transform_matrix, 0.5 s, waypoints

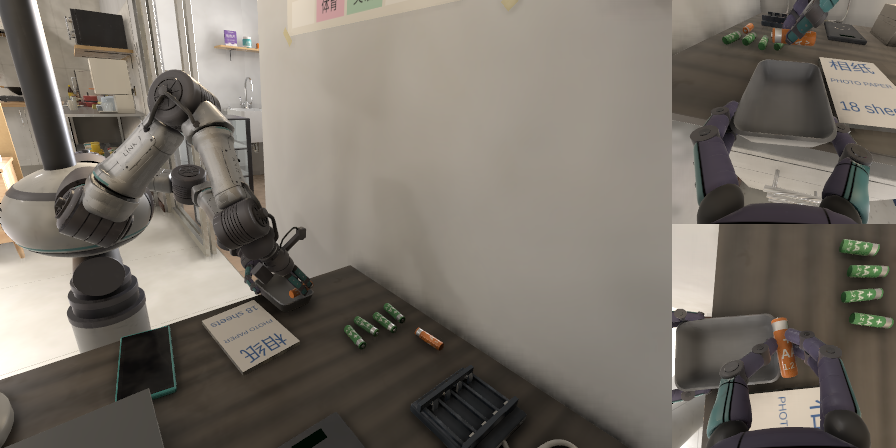R 292 -397 58, 58 0 -81, 8 -99 6, 7, tips 0 -10 96, 8 6 97, -8 10 97. L 283 -300 18, 14 -94 -32, -99 -15 0, 67, tips 0 39 97, 8 -40 97, -8 -37 97. Camera 29 -843 381, 56 74 -37, 81 -59 4
right matrix: 0.807 0.082 0.585 0.292 0.105 -0.994 -0.005 -0.397 0.581 0.065 -0.811 0.058; gripper: 0.007; thumb: 0.000 -0.010 0.096; index: 0.008 0.006 0.097; middle: -0.008 0.010 0.097
left matrix: 0.048 -0.988 0.145 0.283 -0.320 -0.153 -0.935 -0.300 0.946 -0.001 -0.324 0.018; gripper: 0.067; thumb: 0.000 0.039 0.097; index: 0.008 -0.040 0.097; middle: -0.008 -0.037 0.097

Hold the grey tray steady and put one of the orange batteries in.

right matrix: 0.809 0.056 0.585 0.293 0.069 -0.998 0.000 -0.355 0.584 0.040 -0.811 0.057; gripper: 0.000; thumb: 0.000 -0.001 0.093; index: 0.008 0.000 0.095; middle: -0.008 0.003 0.095
left matrix: 0.049 -0.988 0.145 0.283 -0.320 -0.153 -0.935 -0.300 0.946 -0.001 -0.324 0.018; gripper: 0.052; thumb: 0.000 0.030 0.098; index: 0.008 -0.030 0.098; middle: -0.008 -0.028 0.098
